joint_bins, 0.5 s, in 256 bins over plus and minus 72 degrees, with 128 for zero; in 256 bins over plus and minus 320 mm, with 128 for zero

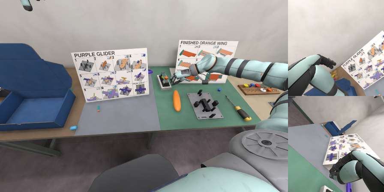R joints 50 90 -62 95 -49 50 85, 476 -355 939, 16 16 -98, 38 90 21, 0, tips 12 37 103, 18 45 105, 4 43 105. L joints 135 58 -84 89 132 -106 93, 496 99 1320, 0 0 -100, -100 0 0, 81, tips 13 10 103, 18 -89 104, 3 -90 105. Torso joints 258. Base. Head -19 46. Camera 125 -28 1378, 57 -23 -79, -33 -94 4

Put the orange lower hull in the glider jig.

126 130 129 123 106 142 139 0 128 128 128 128 128 128 128 128 128 128 128 128 128 128 128 128 255 128 128 128 128 128 128 128 128 128 128 128 128 128 128 128
